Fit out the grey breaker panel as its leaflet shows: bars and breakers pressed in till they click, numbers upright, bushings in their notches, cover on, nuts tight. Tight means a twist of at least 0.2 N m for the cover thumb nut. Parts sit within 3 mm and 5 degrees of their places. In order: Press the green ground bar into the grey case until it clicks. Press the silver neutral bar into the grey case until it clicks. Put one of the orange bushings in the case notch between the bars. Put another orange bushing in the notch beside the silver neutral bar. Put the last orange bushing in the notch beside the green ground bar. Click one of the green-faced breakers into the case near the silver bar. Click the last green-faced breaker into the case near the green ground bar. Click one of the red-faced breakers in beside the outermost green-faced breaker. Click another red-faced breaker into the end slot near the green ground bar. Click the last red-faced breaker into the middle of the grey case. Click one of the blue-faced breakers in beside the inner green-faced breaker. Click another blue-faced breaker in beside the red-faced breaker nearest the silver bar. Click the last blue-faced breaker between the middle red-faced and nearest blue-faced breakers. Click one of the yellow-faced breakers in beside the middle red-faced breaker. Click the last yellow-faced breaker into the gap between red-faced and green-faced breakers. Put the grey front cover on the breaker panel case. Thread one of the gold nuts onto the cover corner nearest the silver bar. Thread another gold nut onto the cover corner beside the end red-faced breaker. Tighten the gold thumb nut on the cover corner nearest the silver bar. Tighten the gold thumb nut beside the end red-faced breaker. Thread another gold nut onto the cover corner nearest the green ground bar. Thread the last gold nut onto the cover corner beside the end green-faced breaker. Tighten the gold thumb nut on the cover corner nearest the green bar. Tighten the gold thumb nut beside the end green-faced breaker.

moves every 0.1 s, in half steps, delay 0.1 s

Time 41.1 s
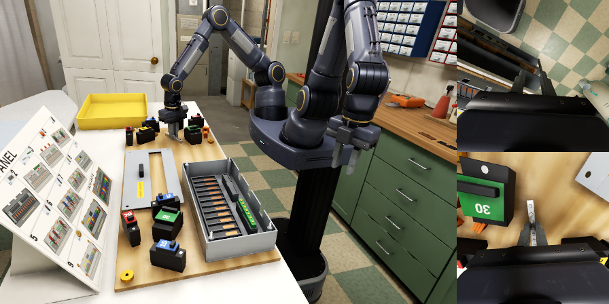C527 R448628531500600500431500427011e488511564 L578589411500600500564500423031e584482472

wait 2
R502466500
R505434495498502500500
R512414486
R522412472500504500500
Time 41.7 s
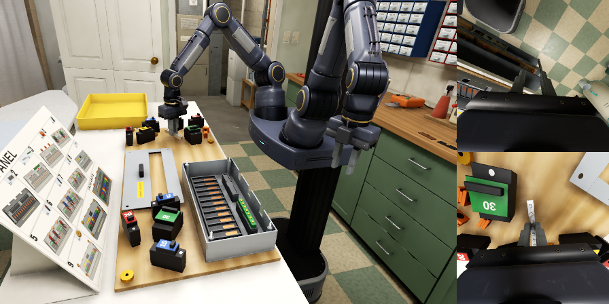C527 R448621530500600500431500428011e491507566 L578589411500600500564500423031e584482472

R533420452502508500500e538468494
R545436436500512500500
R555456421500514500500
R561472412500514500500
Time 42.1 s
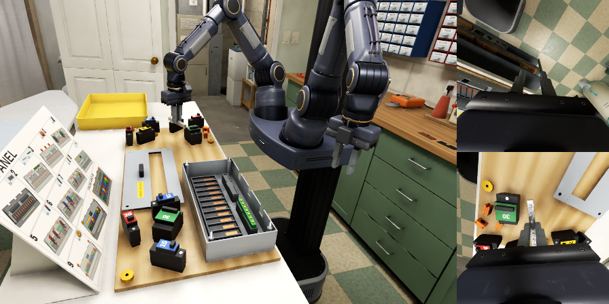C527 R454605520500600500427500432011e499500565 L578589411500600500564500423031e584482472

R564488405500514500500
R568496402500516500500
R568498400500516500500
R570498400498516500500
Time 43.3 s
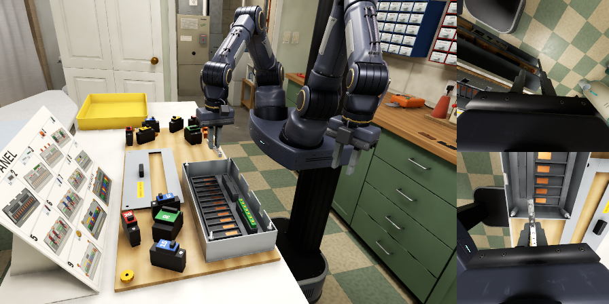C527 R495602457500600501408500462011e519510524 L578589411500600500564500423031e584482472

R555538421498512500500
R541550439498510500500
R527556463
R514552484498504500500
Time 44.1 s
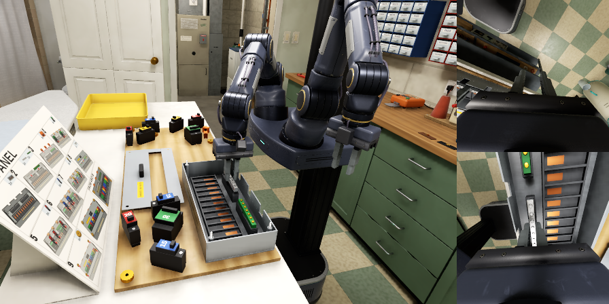C527 R507617437500600500404500472011e526529507 L578589411500600500564500423031e584482472

hold
hold
hold
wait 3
R503500506496500503500
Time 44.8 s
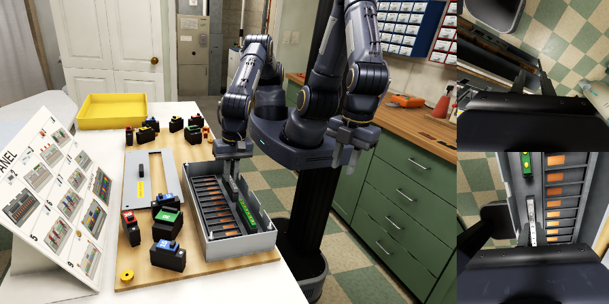C527 R507617437500600500404500472011e526529507 L578589411500600500564500423031e584482472

R503500506495500505500
R503506504
R500510502
R501510504
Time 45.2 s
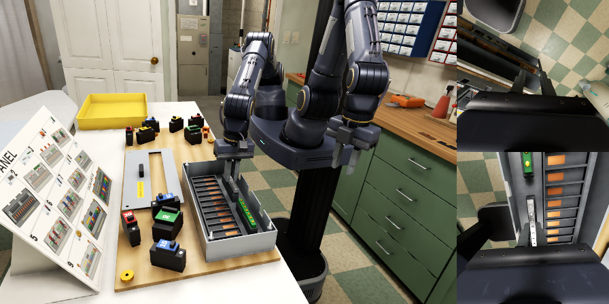C527 R508618437498600498404497472011e527527508 L578589411500600500564500423031e584482472

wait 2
R498504502
R496500503
R494500501
R494500501
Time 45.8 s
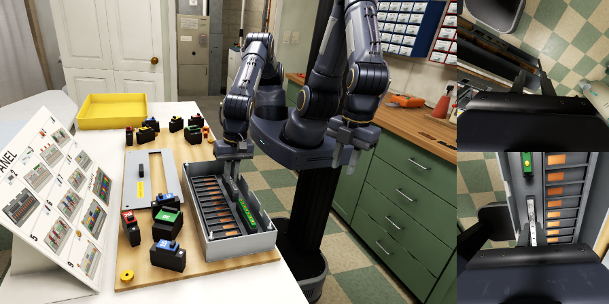C527 R507618437498600498404497472011e527528508 L578589411500600500564500423031e584482472

R498500502
R500502502498500502500
R500502502
hold
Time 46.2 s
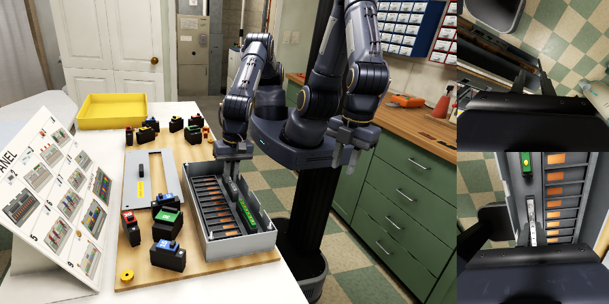C527 R507619437498600498404497472011e527528508 L578589411500600500564500423031e584482472

hold
R500508502
R500514502
R500520502
R500526502
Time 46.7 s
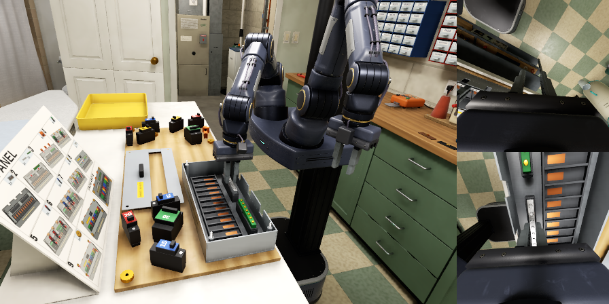C527 R507619437498600498404497472011e527528507 L578589411500600500564500423031e584482472

hold
hold
R500510502
R500496502
R500494502
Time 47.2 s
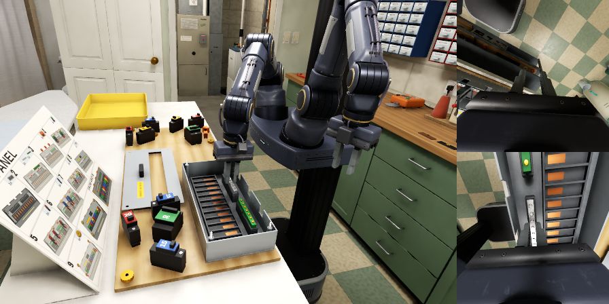C527 R507619437497600498404497472011e527529507 L578589411500600500564500423031e584482472

hold
hold
hold
R500498502
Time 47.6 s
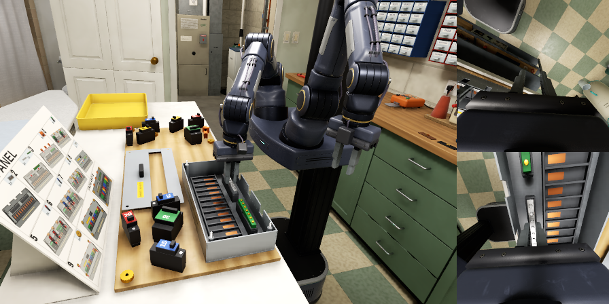C527 R507619437498600498404497472011e527528508 L578589411500600500564500423031e584482472

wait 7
R500498502500500500511
hold
hold
hold
hold
hold
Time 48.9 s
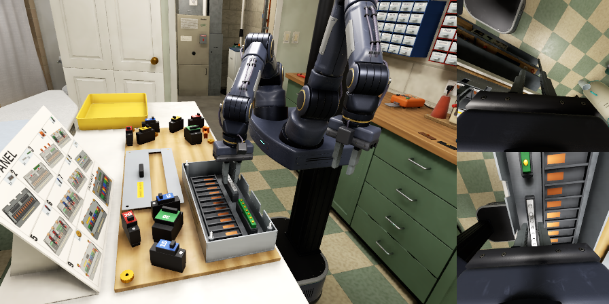C527 R507619437498600498404497472022e527528508 L578589411500600500564500423031e584482472

hold
R503478506
R502442510
R497424533
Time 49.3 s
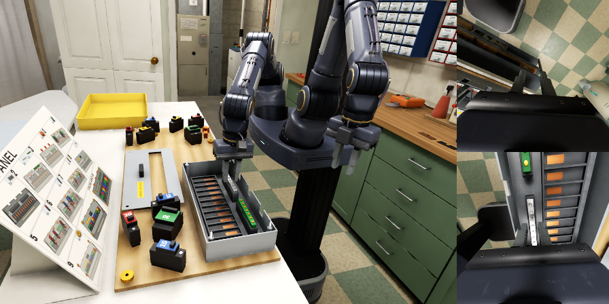C527 R507616437498600498404497472022e527527508 L578589411500600500564500423031e584482472

R494430564500498500500
R490446593500496500500 L489500520500508500500
R489462609500494500503 L470502543500520500500
R488476619 L452504566500530500500
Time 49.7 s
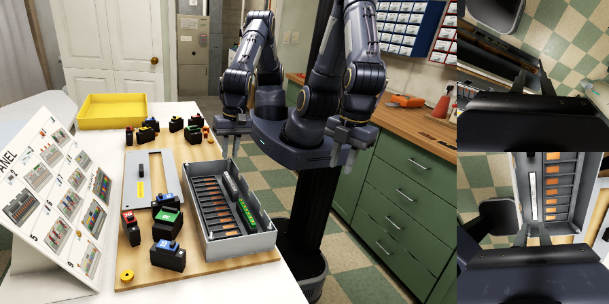C527 R506603451497600497405497470022e527512519 L576590413500600500560500420031e584482473

R487482627502496500504 L438508584500538500500
R489488627502496500500 L432508594500542500500
R487490625502494500503 L430508596500544502500e518502550
R487490627 L426508598500546502500
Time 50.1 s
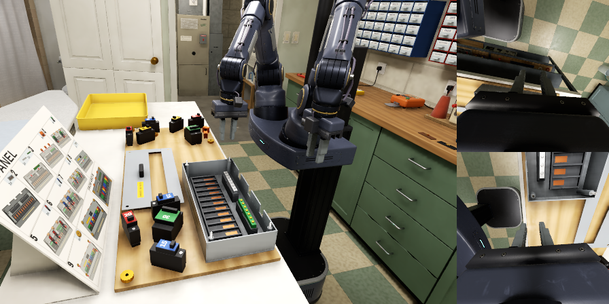C527 R503600478498600497406497467027e526497537 L563591431501600500536500407031e587481483

R487490627502496498500e490462593 L427510600500546502500
R488490629502494500500e491466599 L425510603500546502500
R485490628502494500503 L425508601500546502500
R487488625502496500500 L426508598502546502500
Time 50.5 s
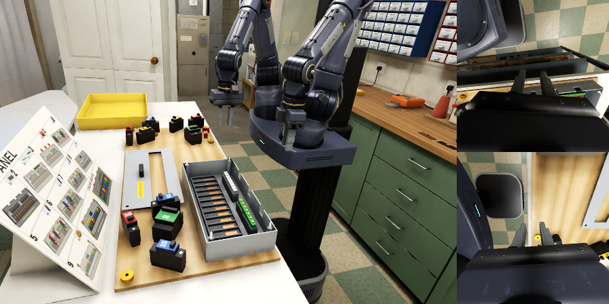C527 R501598501498600498407497464027e525488557 L549593449500600499507499400031e592482489

R487488625502496500500 L426510598502546502500
R489490609502496500500 L435508587502540502500e473502391
R491494582 L450506568502530500500e466512372
R492496566502498500500 L460506555502524500500e454530345
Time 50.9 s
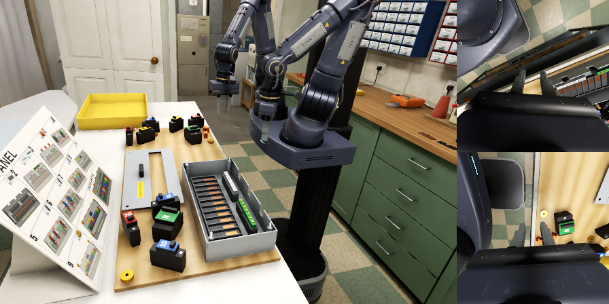C527 R498596529498600498408498460030e528484577 L534595471501600499472499404031e591482474

R495494557502498500500 L463504546502522502500e436552332
R494492566502496500500 L458504553502524502500e403564345
R492494578 L451504560503526504500e380566389
R489494589502498500500 L448508571500532502500
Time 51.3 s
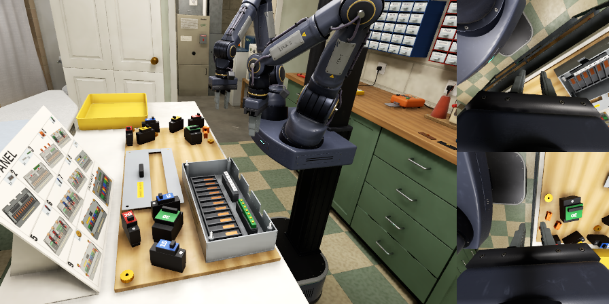C527 R497595542499600498409498458030e531483589 L525596481500600500456500410031e577492441

R489492601502496500500 L442508582500536500500
R489490613 L435508591500540500500
R489490625500496500500 L428508600500546500500
R487490627500494500500 L427508600500546502500
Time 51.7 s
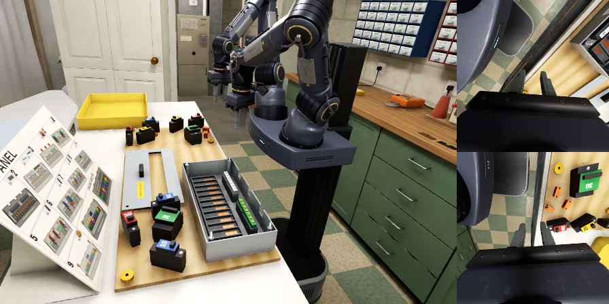C527 R495593564499600499410499456030e539485603 L512598499501600500433500426031e546504435

R488490629502494500500 L427510600500548502500
R487488625504496499500 L430510596500546502500
R487488623504496499500 L430514596500546502500
R485488624502496500500 L428520596500544502500e417558578
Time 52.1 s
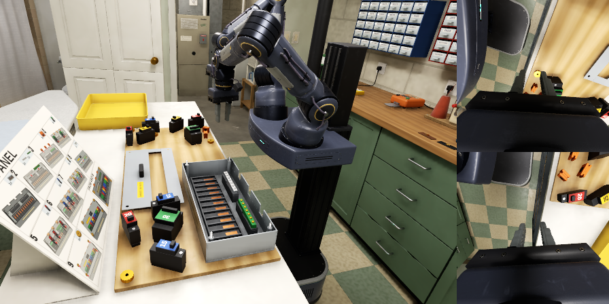C527 R492592591500600499412499453030e552488615 L497601520500600500412500453031e520514448

R487490613502496500500 L435532587502542502500
R490492595502496500500 L445546573502536502500
R494492566e500500502 L458560555502526502500
L477566532500516502500
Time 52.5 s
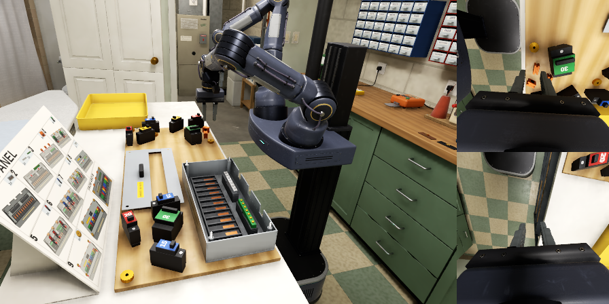C527 R490590613500600499413499450030e556489616 L484609538500600500402500480031e505526465

R501496504 L490550512
R502498498 L498524500502502502500
L500504498
hold
